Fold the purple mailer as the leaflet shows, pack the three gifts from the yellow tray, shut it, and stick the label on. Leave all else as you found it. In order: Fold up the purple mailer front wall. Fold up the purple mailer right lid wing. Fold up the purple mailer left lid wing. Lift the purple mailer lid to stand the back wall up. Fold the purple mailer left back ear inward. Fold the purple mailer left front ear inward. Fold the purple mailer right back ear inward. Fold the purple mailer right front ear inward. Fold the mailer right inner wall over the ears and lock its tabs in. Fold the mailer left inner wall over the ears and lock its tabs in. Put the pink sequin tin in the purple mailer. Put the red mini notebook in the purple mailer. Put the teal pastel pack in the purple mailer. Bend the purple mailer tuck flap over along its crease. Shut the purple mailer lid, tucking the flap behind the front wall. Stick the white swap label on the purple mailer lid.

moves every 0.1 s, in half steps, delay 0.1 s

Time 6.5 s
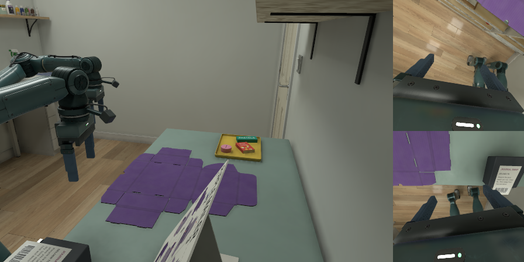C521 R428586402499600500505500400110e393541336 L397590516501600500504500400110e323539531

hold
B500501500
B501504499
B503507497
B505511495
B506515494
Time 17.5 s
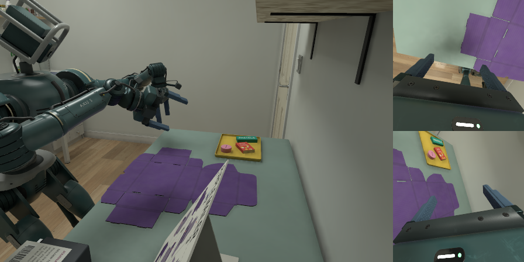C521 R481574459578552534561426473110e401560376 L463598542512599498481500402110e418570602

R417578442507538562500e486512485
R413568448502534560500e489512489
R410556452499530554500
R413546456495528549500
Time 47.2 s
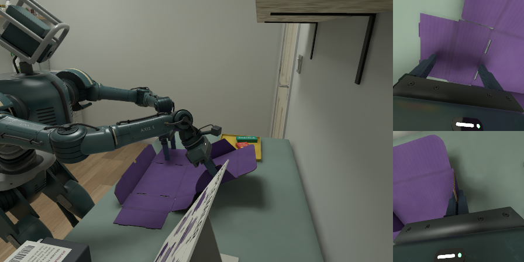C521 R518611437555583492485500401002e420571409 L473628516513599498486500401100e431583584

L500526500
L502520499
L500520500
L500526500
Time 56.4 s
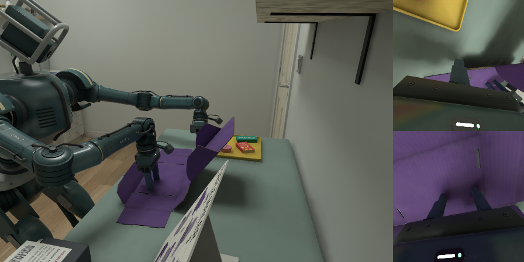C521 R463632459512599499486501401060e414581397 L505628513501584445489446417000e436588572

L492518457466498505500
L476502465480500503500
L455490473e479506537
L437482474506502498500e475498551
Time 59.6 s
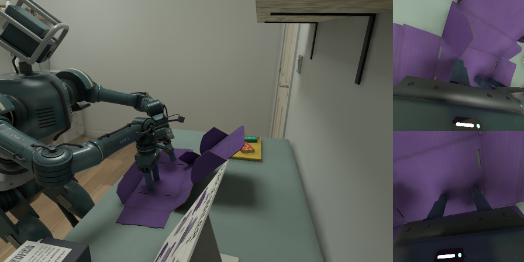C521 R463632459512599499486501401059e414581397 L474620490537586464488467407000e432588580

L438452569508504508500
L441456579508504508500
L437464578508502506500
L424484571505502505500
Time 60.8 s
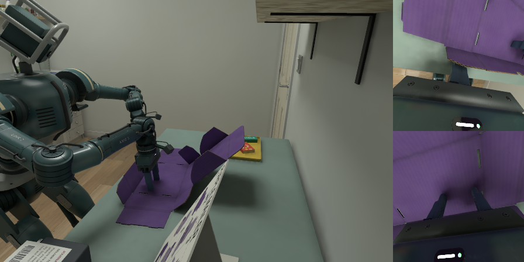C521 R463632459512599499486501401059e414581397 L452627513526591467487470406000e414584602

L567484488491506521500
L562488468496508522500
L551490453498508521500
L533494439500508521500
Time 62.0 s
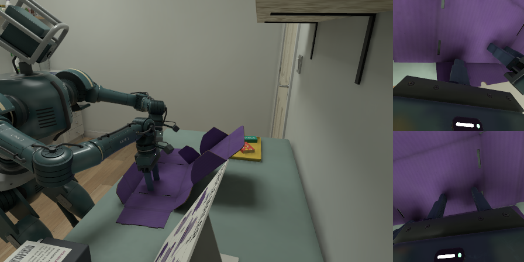C521 R463632459512599499486501401059e414582397 L457626490495593463488463408000e432589578

L559492494
L573488492
L568490491
L544494494
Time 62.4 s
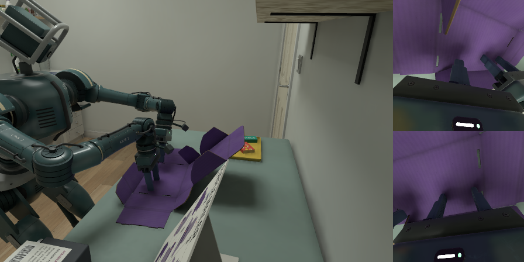C521 R463632459512599499486501401059e414582397 L469624488495593463488463408000e436587573

hold
L504502501
hold
hold
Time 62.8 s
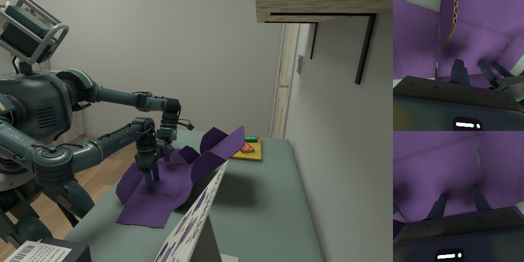C521 R463632459512599499486501401059e414582397 L471624488495593463488463408000e436587572

hold
hold
R502518499498500501460 L502502499500500500540
R502486493498500501460 L502502499500500500540
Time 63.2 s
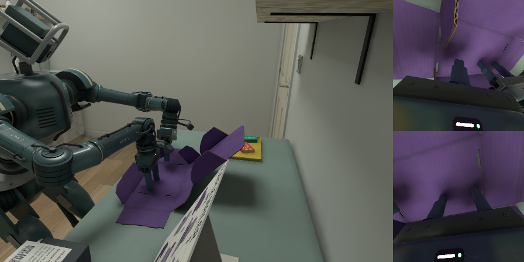C521 R463632459512599499486501401059e414581397 L471624488495593463488463408000e436587572

R504452484498500501460 L502502499500500500540
R509438456499500498460 L502500499500500500540
R511452428502500499462 L499500498502500499540
R515474411508500500500 L497506497513500494536e509486487
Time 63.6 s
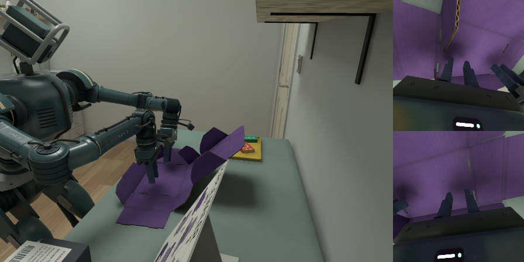C521 R465623450512599499486501401020e412577391 L472624488495593463488463408034e437587571

R517484406516500498500 L495512495525500487500
R515488404522500498500e448496432 L494512493533498483500
R515490404522498498500 L493514491535498484500
R517488406522498498500 L494514493533498485500
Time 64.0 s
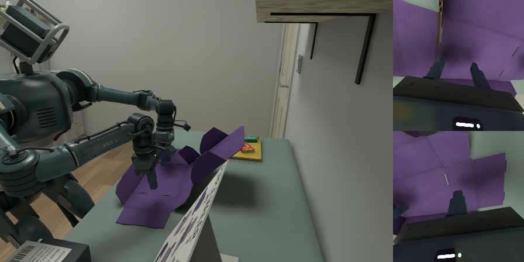C521 R468619430513598513486515402000e402576377 L470626487505599484486485402061e440583564

R515490413520500498500 L494516493529498486500
R510494445512500499500 L496522495518498491500
R503498481 L499526498
L501526502
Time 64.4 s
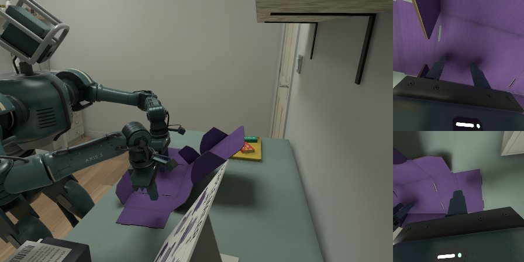C521 R471618418514596523487524404000e397577372 L470631485512599498487500401061e442583558

L501520502
R500502500 L500520500
L498526501
hold
hold
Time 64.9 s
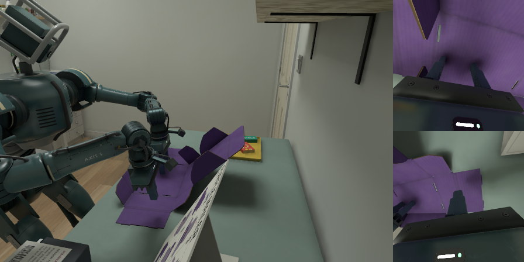C521 R470618419514597522487524404000e397577372 L470631486513599497487499401060e442584559

R533514493508500500500
R563526489516500500500
R577532485521500500500
R575530487520500498500
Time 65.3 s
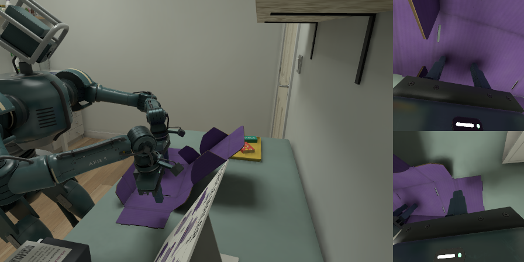C521 R478621417514595529487531406000e402580377 L470631486513599497487499401060e442584559

R566530500522500498500
R554532516526500497500
R538530531530500496500
R521526538531500493500
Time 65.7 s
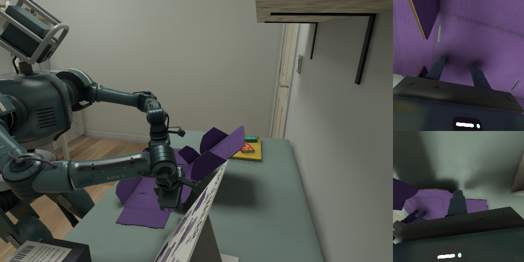C521 R491627419515588546488547413000e408583387 L470631486513599497487499401060e442584559

R512526542533500493500
R503524555532500495500 L500528500
R485506558522498498500
R471480537508498500500e470508467
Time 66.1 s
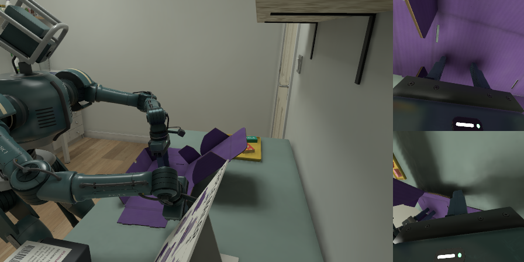C521 R492631426519575563489566425000e406590387 L470631486512599497487499401059e442584559

R456470529494500500500 L500528500
R451470532483502499500
R455474546476504496500
R467476555472506495500
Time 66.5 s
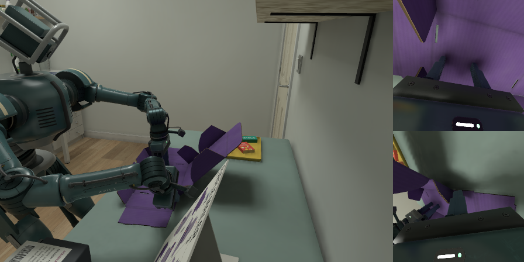C521 R483624431521578558489561422000e399588378 L470631486512599497487499401060e442584559

R484484563471510492500
R501496562473512485500
R515508560476512480500
R528518555477512477500
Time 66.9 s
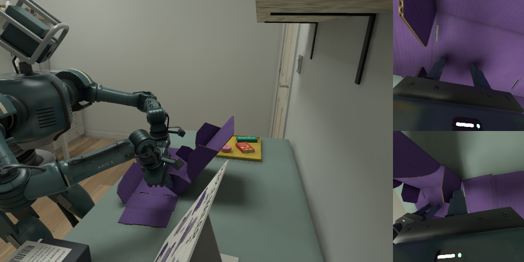C521 R480621444532586539487545412000e402585380 L470631486512599498487499401060e442584559

R541530545483512476500
R548536530490510478500
R533528514496506487500
R514512504
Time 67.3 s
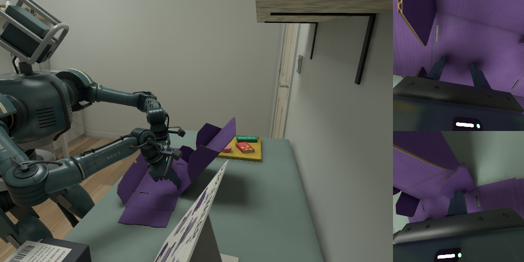C521 R487627452548583527487537408000e406588386 L470631486512599498487499401060e442584559

hold
R502504499500500500500
hold
hold
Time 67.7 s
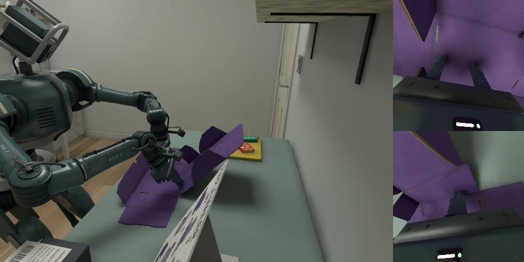C521 R488627453550582527487538408000e406588386 L470631486512599497487499401060e442584559

hold
hold
R504506499
R503508497
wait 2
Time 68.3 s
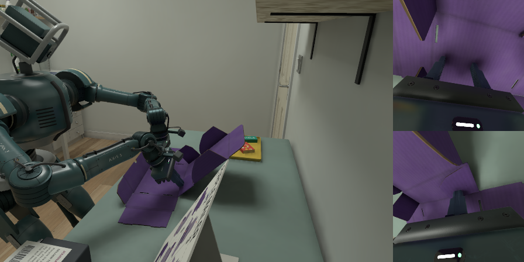C521 R488627452550582527487538408000e406588386 L470631486512599497487499401060e442584559

hold
R460490505497500503500e488490480
R415476509495500504500e475484461
R393466505495498505500e469482457
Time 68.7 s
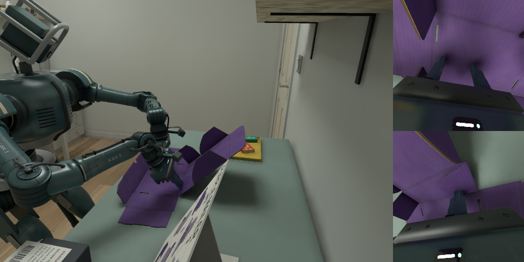C521 R482626453549583525487536408000e404587382 L470631486512599498487499401060e442584559

R395462494495498505500e467480457
R405454472493498506500
R416452451493498506500
R417456442493500506500
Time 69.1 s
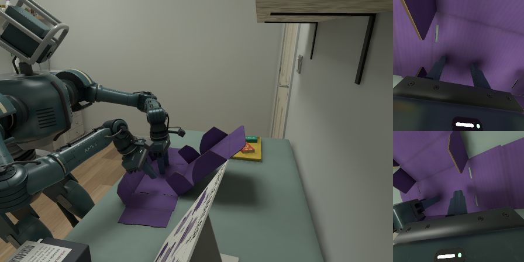C521 R461617449546586522487532406000e395582372 L470631486512599497487499401060e442584559

R410464444495500505500
R401484457497498505500
R400506468497498505500
R416536480
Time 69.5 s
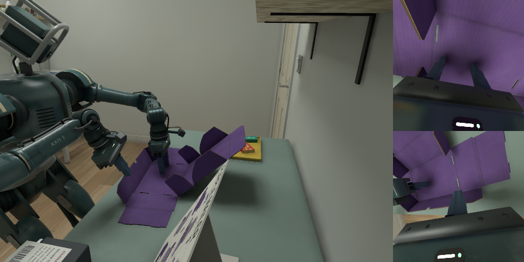C521 R441611439544588520487528405000e380578361 L470631486512599497487499401060e442584559

R446560492
R493582504e485526500
R532586510501500502500
R551552498506498507500
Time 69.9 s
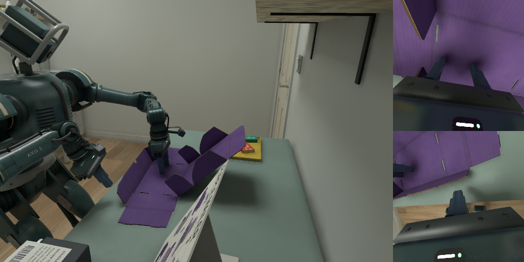C521 R433625438543588519486528405000e376583361 L470631486512599497487499401060e442584559

R557506480512496513500
R564482476513494517500
R568480489514492519500
R564484513513490523500
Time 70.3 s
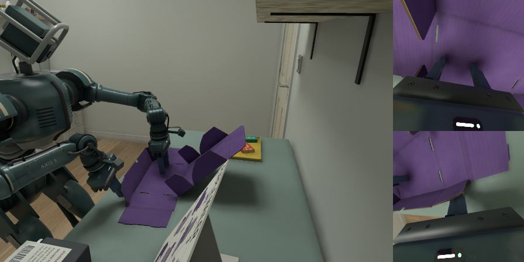C521 R445626435534590527487533407000e380583362 L470631486512599498487499401060e442584559

R560486529509490526500
R549492549508490527500
R535496559506492523500
R516504564505494517500
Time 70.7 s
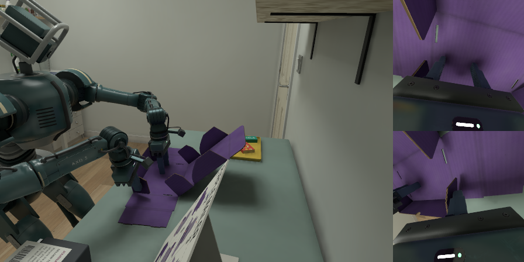C521 R456624443514593535487537408000e396583373 L470631486512599498487499401060e442584559

R495510566504494513500
R477518558e521506523
R465524547e507506509
R474518526
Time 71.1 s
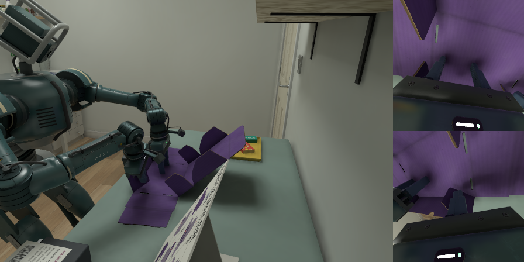C521 R453625455505593537487538408000e401584378 L470631486512599497487499401060e442584559

R496508507
R532498495
R559492490
R571490486
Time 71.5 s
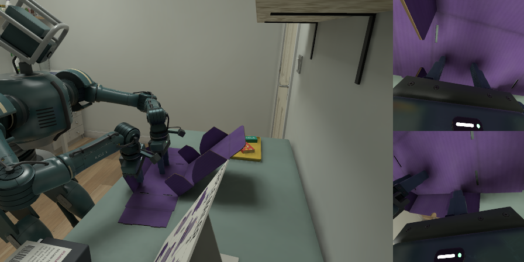C521 R455626457506593538487538408000e403584381 L470631486512599498487499401060e442584559

R569490487
R545494492
hold
R506502498
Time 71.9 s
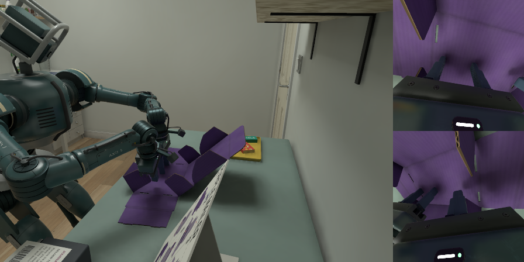C521 R466624455505593538487538408000e407583385 L470631486512599497487499401060e442584559

R504502499
hold
hold
hold
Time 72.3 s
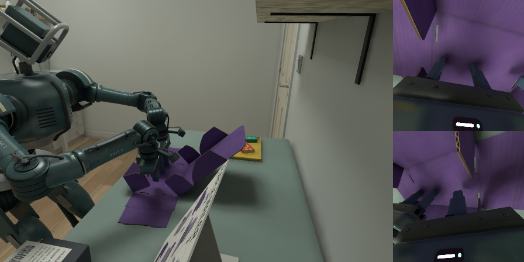C521 R466624455506593538487538408000e407583385 L470631486512599497487499401060e442584559

hold
R503464482490498503500
R506428463482496503500
R505418445480494502500
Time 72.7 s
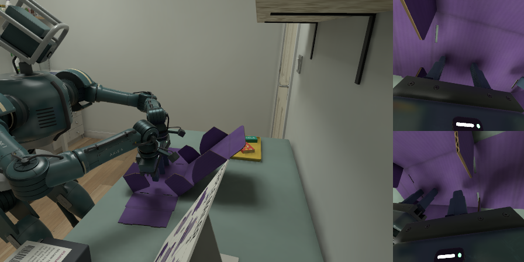C521 R466619453505594533488534407000e408578385 L470631486512599498487499401060e442584559

R499440430480494503500
R494466410480494503500e482464472
R487496402480494503500e471476462
R485520400478494504500
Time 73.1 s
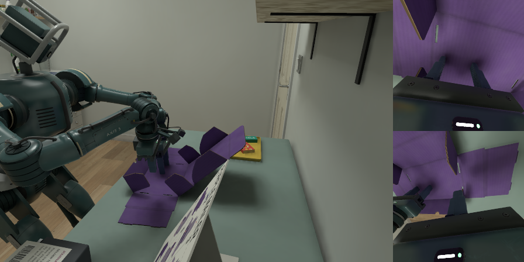C521 R465608437503598520492520402000e405570380 L470631486512599497487499401060e442583559

R485536402478494502500
R486544406480494502500
R485550409480494503500
R485550409478494504500
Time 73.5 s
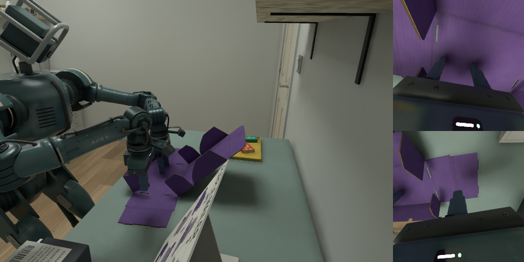C521 R462615416501600505496505400000e398572373 L470631486512599497487499401060e442584559

R487546416480494503500
R491532446488496501500
hold
hold
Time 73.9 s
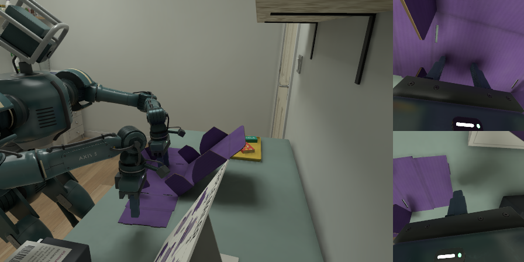C521 R459623402500600494500494400000e394573369 L470631486512599498487499401060e442584559

R504502499498500501500
R504502499
hold
hold
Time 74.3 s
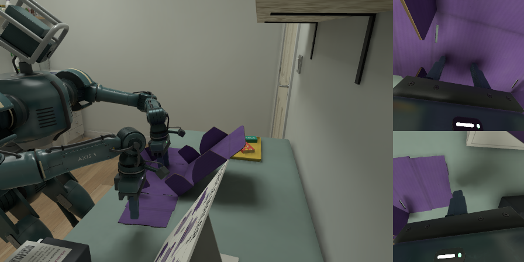C521 R460623402500600493500493400000e394573369 L470631486512599497487499401060e442584559

hold
hold
R502500501
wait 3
R508536500500498500500
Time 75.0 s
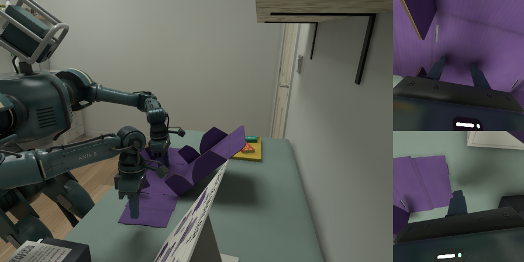C521 R460622403500600493500493400000e394573369 L470631486512599497487499401060e442584559

R513566503500496500500e506516507
R511564501501496502500e506516507
R506538500
R502518501
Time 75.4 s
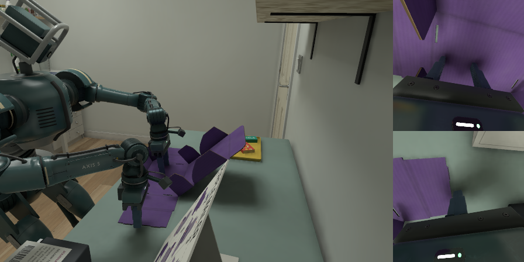C521 R461632403500600493502493400000e395576371 L470631486512599497487499401060e442584559

hold
hold
R504506505
R504504513
R505504519
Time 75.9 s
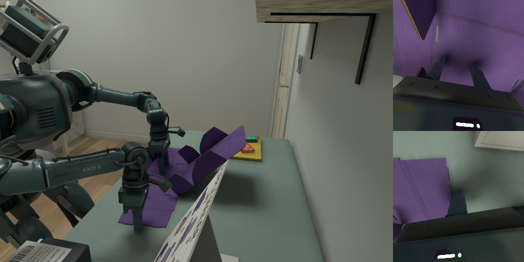C521 R461633403500600493502493400000e396576371 L470631486512599498487499401060e442584559

R505504517
R504504513
hold
hold
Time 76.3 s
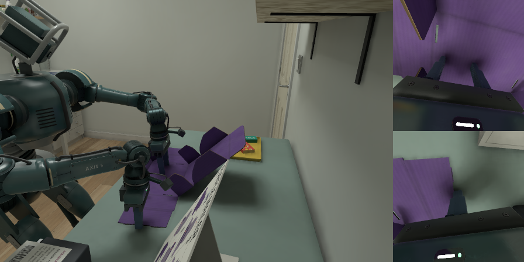C521 R461633405500600492501492400000e396576372 L470631486512599498487499401060e442584559

hold
R505502509503498487500
R504500507503496474500
R504498507504496468500
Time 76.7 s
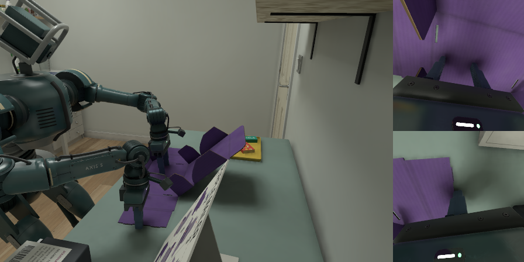C521 R461633405506599491501491400000e393577369 L470631486512599498487499401060e442584559

R504496507504498468500
R503494510506508476500
R501492510507520488500
R501484512510520497500
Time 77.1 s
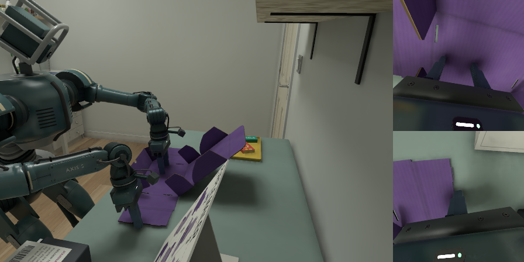C521 R461632405525597492495493400000e387578365 L470631486512599498487499401060e442584559

R502474514511514503500
R503468518512506505500
R504466522510500506500
R505470526510498506500
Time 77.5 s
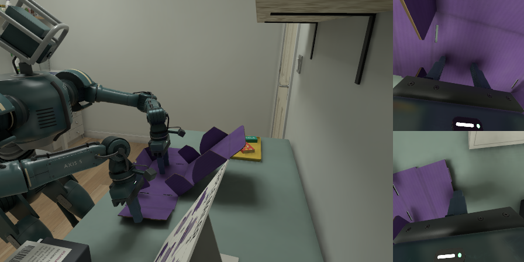C521 R461626406523597496486499401000e388576365 L470631486512599498487499401060e442584559

R506472529512496507500
R505476534519496509500
R506484538525498510500
R508492543533498505500
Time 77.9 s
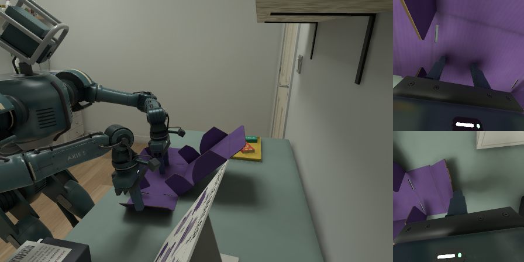C521 R462620412517598506488508401000e390575367 L470631486512599497487499401060e442584559

R510504549539498499500e491514496
R507520542540500495500
R506528528538502494500
R504524515524500497500
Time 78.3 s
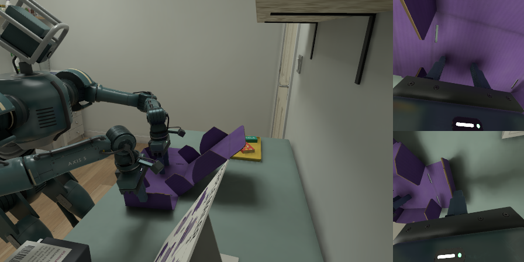C521 R463621420518593531488533406000e387579365 L470631486512599497487499401060e442584559

R505508509510500499500
R505480519506500498500
R507456533506500498500
R509450547
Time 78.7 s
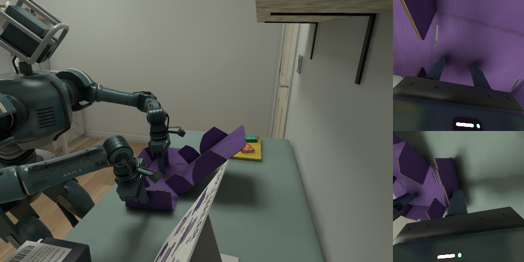C521 R463620423519590539489542410000e388579366 L470631486512599498487499401060e442584559

R512454557
R512466565496500501500
R513476569492500502500
R514492571488500501500
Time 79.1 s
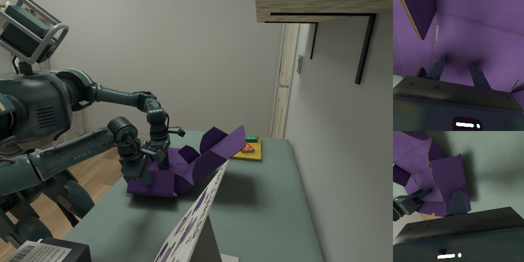C521 R464611435519590538489541409000e396577371 L470631486512599498487499401060e442584559

R512500559488500501500e544486538
R505496503496500501500e505488503
R495488439506500500500e466494468
R492502403510500499500e437504447
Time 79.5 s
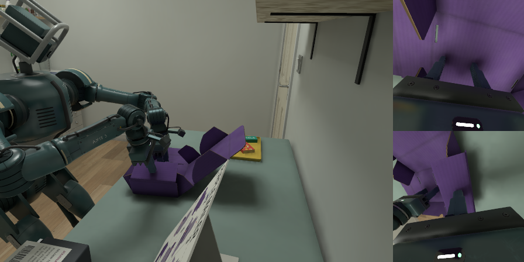C521 R465609441518592534489536407000e398574373 L470631486512599497487499401060e442583558

R489524401510500499500e435516452
R490548411510500499500e439522461
R491560424
R497544453504500499500
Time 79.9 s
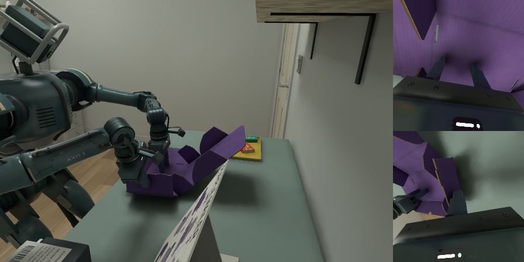C521 R463614422519589541489543410000e386578364 L470631486512599497487499401060e442584559

hold
hold
hold
R502502499 L503486495501500487540
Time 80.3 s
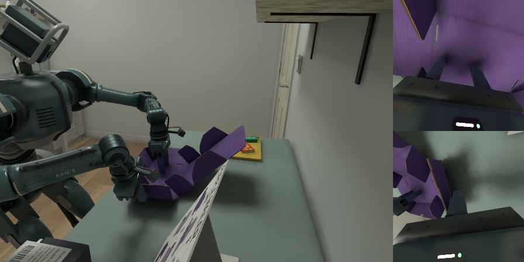C521 R463618418519589542489544411000e384579364 L470631486512599497487499401060e442584559

L507444490499498475540e507466502
L510408485495498468540
L507404490496500470537
L506438500499514482500
